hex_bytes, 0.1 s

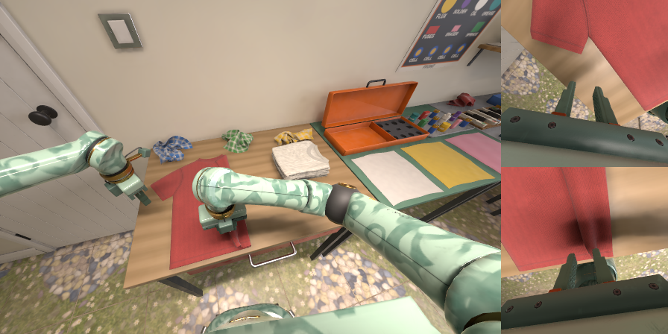R -68 485 197, 1 100 0, 96 -1 28, 28. L -349 471 289, 1 100 1, 78 0 -62, 30. Base. Head -8 48. Camera 1348, 0 74 67, 100 0 0

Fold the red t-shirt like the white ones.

7CE790810800800800BF98227A9813805809732B9A800800800800800
